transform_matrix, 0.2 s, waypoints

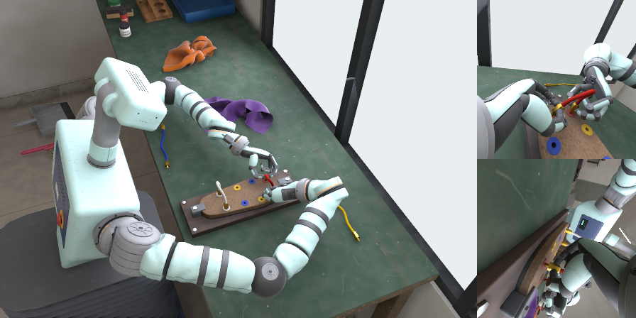R 545 -96 60, 1 85 -53, -100 1 1, 2, tips 13 28 91, 15 47 93, 5 38 53. L 547 -64 64, -11 -88 -46, -99 12 0, 2, tips 16 -28 91, 15 -48 93, 6 -38 52. Base. Camera 149 -820 1084, 25 62 -74, 93 -38 0
right matrix: -0.012 -1.000 0.006 0.545 -0.528 0.011 0.849 -0.096 -0.849 0.007 -0.528 0.060; gripper: 0.002; thumb: 0.013 0.028 0.091; index: 0.015 0.047 0.093; middle: 0.005 0.038 0.053
left matrix: -0.058 -0.992 -0.109 0.547 -0.453 0.124 -0.883 -0.064 0.889 -0.002 -0.457 0.064; gripper: 0.002; thumb: 0.016 -0.028 0.091; index: 0.015 -0.048 0.093; middle: 0.006 -0.038 0.052
base: 0.000 0.000 0.000

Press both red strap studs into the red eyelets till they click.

right matrix: -0.004 -1.000 0.005 0.547 -0.539 0.006 0.842 -0.096 -0.842 0.001 -0.539 0.058; gripper: 0.000; thumb: 0.016 0.039 0.085; index: 0.018 0.033 0.083
left matrix: -0.056 -0.992 -0.111 0.549 -0.437 0.124 -0.891 -0.064 0.898 -0.001 -0.441 0.056; gripper: 0.000; thumb: 0.015 -0.038 0.086; index: 0.018 -0.036 0.084
